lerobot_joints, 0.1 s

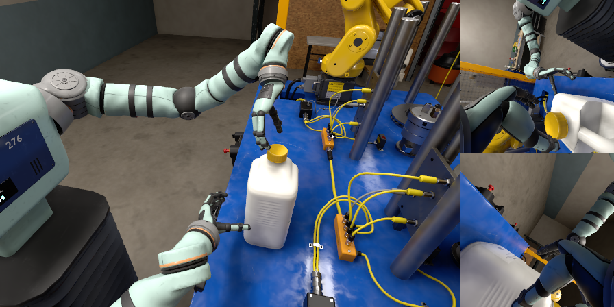R joints 50 19 -36 88 -107 56 46, 515 105 1053, 67 66 -34, -71 71 0, 81, tips 13 -10 103, 18 89 104, 3 90 105. L joints 72 37 -3 65 137 -141 -30, 577 214 1201, 39 -16 -91, 36 93 -1, 68, tips 13 1 104, 18 -80 105, 3 -80 105. Torso joints 305. Camera 581 -273 1521, -16 78 -61, 98 21 2
{"right_j1.pos": 50.5, "right_j2.pos": 18.6, "right_j3.pos": -36.0, "right_j4.pos": 88.1, "right_j5.pos": -107.2, "right_j6.pos": 56.1, "right_j7.pos": 45.9, "right_grip.pos": 100, "right_thumb_x.pos": 12.6, "right_thumb_y.pos": -10.4, "right_thumb_z.pos": 103.3, "right_index_x.pos": 17.8, "right_index_y.pos": 89.0, "right_index_z.pos": 104.3, "right_middle_x.pos": 3.4, "right_middle_y.pos": 89.6, "right_middle_z.pos": 105.3, "left_j1.pos": 72.1, "left_j2.pos": 37.0, "left_j3.pos": -3.4, "left_j4.pos": 64.9, "left_j5.pos": 137.1, "left_j6.pos": -141.0, "left_j7.pos": -30.0, "left_grip.pos": 85, "left_thumb_x.pos": 12.8, "left_thumb_y.pos": 1.0, "left_thumb_z.pos": 104.2, "left_index_x.pos": 17.7, "left_index_y.pos": -79.7, "left_index_z.pos": 105.3, "left_middle_x.pos": 3.5, "left_middle_y.pos": -79.9, "left_middle_z.pos": 105.2, "t1.pos": 305.2}

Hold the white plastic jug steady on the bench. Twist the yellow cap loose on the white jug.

{"right_j1.pos": 50.8, "right_j2.pos": 17.8, "right_j3.pos": -36.4, "right_j4.pos": 86.4, "right_j5.pos": -107.4, "right_j6.pos": 55.4, "right_j7.pos": 45.1, "right_grip.pos": 100, "right_thumb_x.pos": 12.6, "right_thumb_y.pos": -10.3, "right_thumb_z.pos": 103.3, "right_index_x.pos": 17.8, "right_index_y.pos": 89.0, "right_index_z.pos": 104.3, "right_middle_x.pos": 3.4, "right_middle_y.pos": 89.6, "right_middle_z.pos": 105.3, "left_j1.pos": 72.1, "left_j2.pos": 36.8, "left_j3.pos": -3.7, "left_j4.pos": 64.6, "left_j5.pos": 137.3, "left_j6.pos": -141.5, "left_j7.pos": -30.7, "left_grip.pos": 85, "left_thumb_x.pos": 12.9, "left_thumb_y.pos": 1.2, "left_thumb_z.pos": 104.2, "left_index_x.pos": 17.7, "left_index_y.pos": -80.1, "left_index_z.pos": 105.0, "left_middle_x.pos": 3.6, "left_middle_y.pos": -80.1, "left_middle_z.pos": 105.2, "t1.pos": 305.2}
